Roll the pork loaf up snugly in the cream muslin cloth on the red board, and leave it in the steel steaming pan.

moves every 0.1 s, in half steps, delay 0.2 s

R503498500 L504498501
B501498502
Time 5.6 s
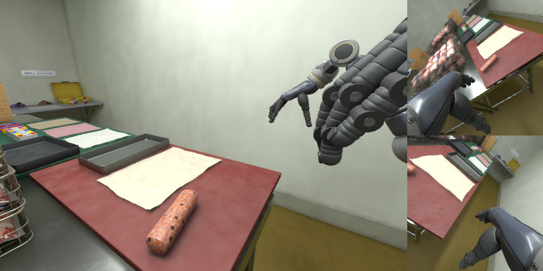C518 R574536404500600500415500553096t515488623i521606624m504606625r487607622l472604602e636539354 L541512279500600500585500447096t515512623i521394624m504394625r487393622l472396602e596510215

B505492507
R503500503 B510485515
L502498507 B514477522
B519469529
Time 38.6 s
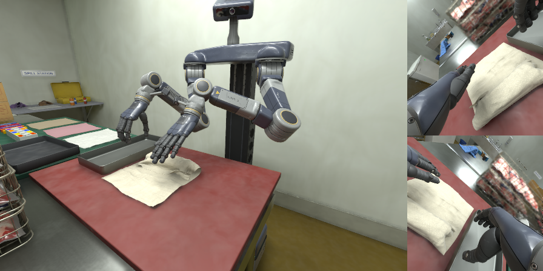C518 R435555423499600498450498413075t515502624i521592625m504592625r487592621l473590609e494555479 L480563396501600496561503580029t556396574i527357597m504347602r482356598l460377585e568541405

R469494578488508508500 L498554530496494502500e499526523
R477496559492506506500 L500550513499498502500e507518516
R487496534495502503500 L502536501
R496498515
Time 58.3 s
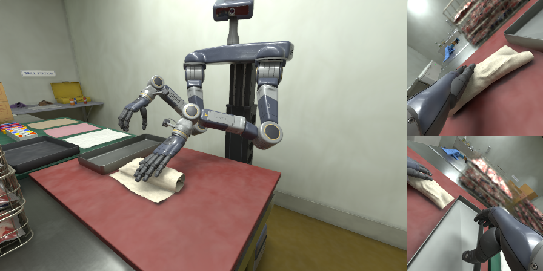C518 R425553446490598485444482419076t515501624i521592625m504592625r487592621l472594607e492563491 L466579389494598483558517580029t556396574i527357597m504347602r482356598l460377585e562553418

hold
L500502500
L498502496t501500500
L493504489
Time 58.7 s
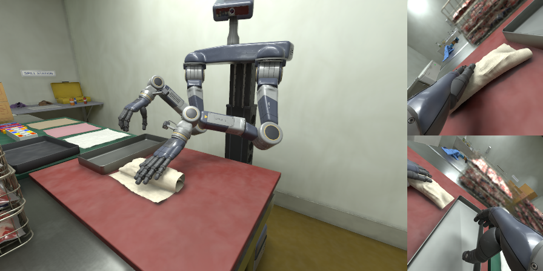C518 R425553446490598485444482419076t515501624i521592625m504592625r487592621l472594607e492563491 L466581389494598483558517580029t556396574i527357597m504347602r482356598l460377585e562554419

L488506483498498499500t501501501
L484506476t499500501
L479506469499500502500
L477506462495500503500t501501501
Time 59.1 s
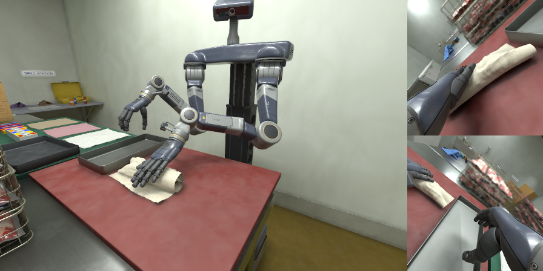C518 R425553446490598485444482419076t515501624i521592625m504592625r487592621l472594607e492563491 L464582386494598482557518580029t557396574i527357597m504347602r482356598l460377585e560553418

L475508461491500505500
L474508460489500507500
L474510463491500508500t498499500
L474508463493500505500
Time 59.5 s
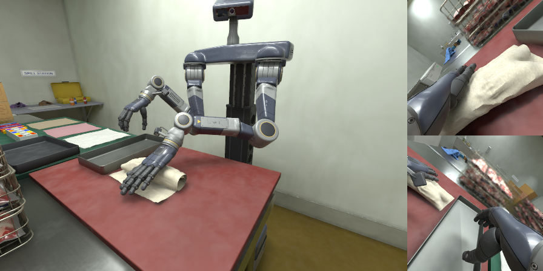C518 R425553446490598485444482419076t515501624i521592625m504592625r487592621l472594607e492563491 L458584377491597479557523579030t557397575i527357597m504347602r482356598l460377585e557551417

L475508464
L477508462t501500499
L477510465499500502500
L477512465t500500499
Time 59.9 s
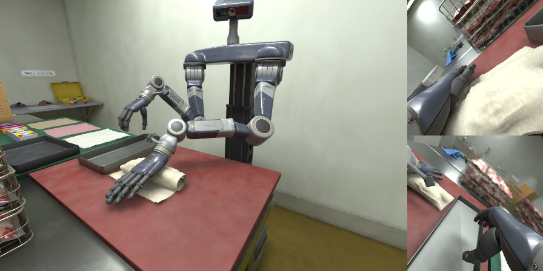C518 R425553446490598485444482419076t515501624i521592625m504592625r487592621l472594607e492563491 L452586369489596475556527578029t556396575i527357597m504347602r482356598l460377585e552548416

L477516465t499500500
L482502472
L492474488
L501458498
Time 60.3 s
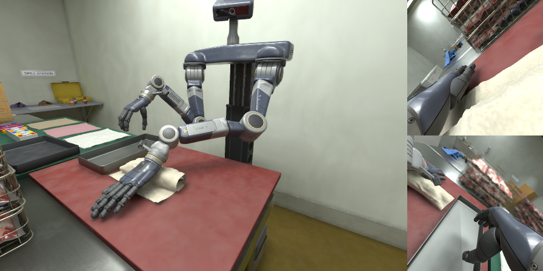C518 R425553446490598485444482419076t515501624i521592625m504592625r487592621l472594607e492563491 L447590361489596475556527578029t556396574i527357597m504347602r482356598l460377585e545543415

L506458502
L505470504
hold
hold
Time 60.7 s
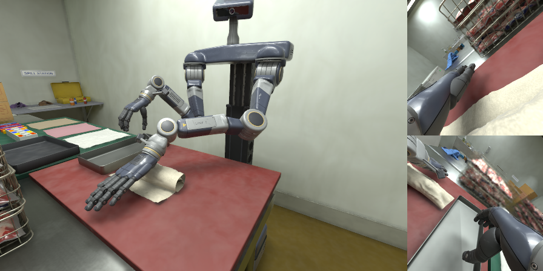C518 R425553446490598485444482419076t515501624i521592625m504592625r487592621l472594607e492563491 L447582360488596475556527578029t555396574i527357597m504347602r482356598l460377585e544541413

L502498501
hold
hold
hold
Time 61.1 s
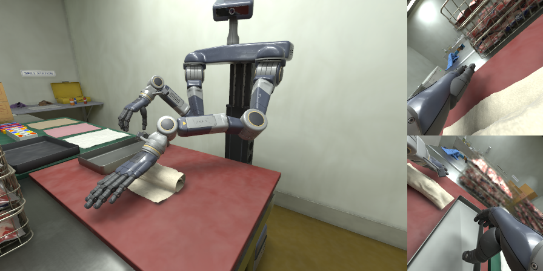C518 R425553446490598485444482419076t515501624i521592625m504592625r487592621l472594607e492563491 L446581360489596475556527578029t555396574i527357597m504347602r482356598l460377585e545541413

hold
L512494517
L523486535501500498500
L536480551504500498500
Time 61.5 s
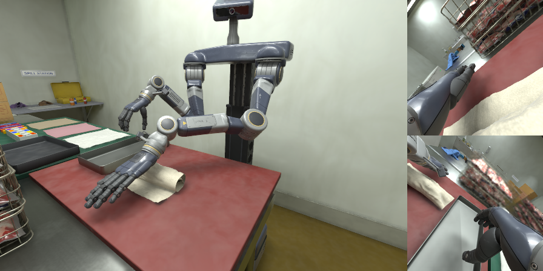C518 R425553446490598485444482419076t515501624i521592625m504592625r487592621l472594607e492563491 L447581360489596475556527578029t555396574i527357597m504347602r482356598l460377585e545541413

L543474564
L548472571504500498500e540526508
L551472573e538522508
L549474572504502495500
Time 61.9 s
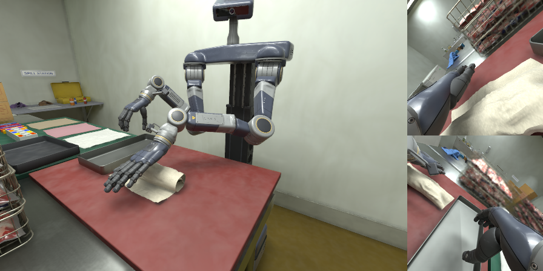C518 R425553446490598485444482419076t515501624i521592625m504592625r487592621l472594607e492563491 L455576372489597476556526578029t555396574i527357597m504347602r482356598l460377585e552547415

L546480570504502495500
L538502555505500497500
L525524539
L512534520
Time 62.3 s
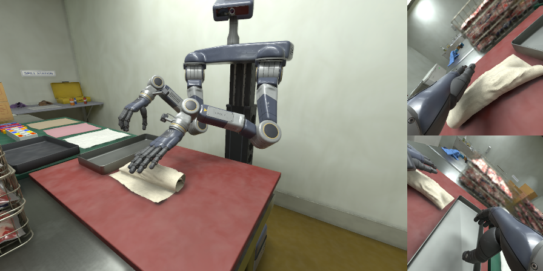C518 R425553446490598485444482419076t515501624i521592625m504592625r487592621l472594607e492563491 L465572387490597479557523579029t555396574i527357597m504347602r482356598l460377585e560552418

L503532505
L502520501
hold
hold
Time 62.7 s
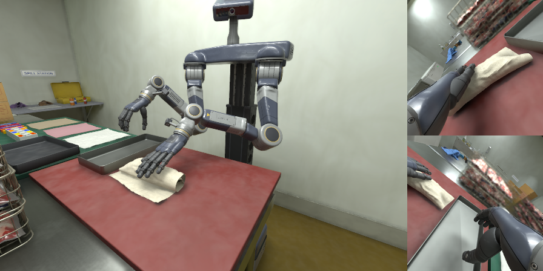C518 R425553446490598485444482419076t515501624i521592625m504592625r487592621l472594607e492563491 L467578390491598480557521579029t555396574i527357597m504347602r482356598l460377585e563556422

hold
L500504500
L500510500
L500510500498500499500
L502506501
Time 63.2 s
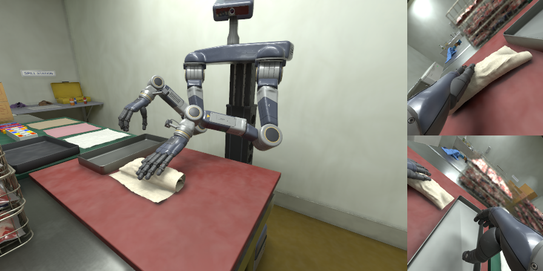C518 R425553446490598485444482419076t515501624i521592625m504592625r487592621l472594607e492563491 L467580390491598480557521579029t555396574i527357597m504347602r482356598l460377585e563557422

L498502499
L497504495
L494506492
L492506488
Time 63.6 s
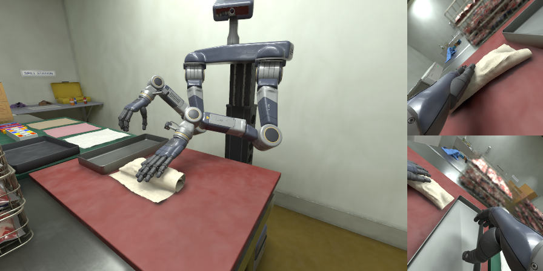C518 R425553446490598485444482419076t515501624i521592625m504592625r487592621l472594607e492563491 L467581389492598479557521579029t555396574i527357597m504347602r482356598l460377585e563557423

L492504488
L492506488
L490506487t500500501
L492506485
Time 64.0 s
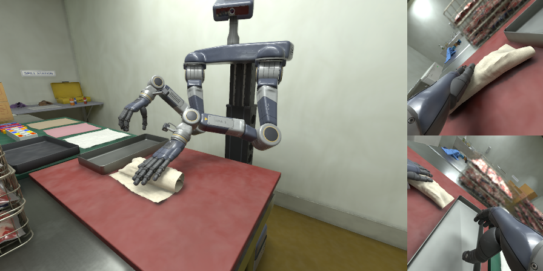C518 R425553446490598485444482419076t515501624i521592625m504592625r487592621l472594607e492563491 L465582387491597479557522579029t555396574i527357597m504347602r482356598l460377585e562556422

L490508484t500501502
L491508482497500500500
L491510482
L491512482497498500500t500501502
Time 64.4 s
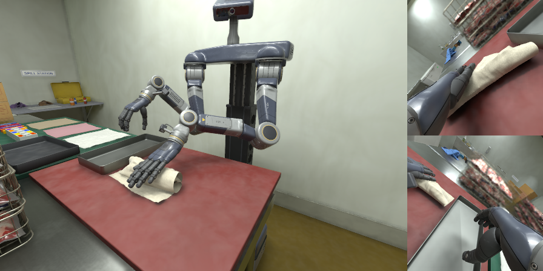C518 R425553446490598485444482419076t515501624i521592625m504592625r487592621l472594607e492563491 L462582383490597479557523579029t556396574i527357597m504347602r482356598l460377585e560555420

L490512481497498500500
L488512480497500500500t499501502
L490514478496500499500t500501502
L491516480t499501502
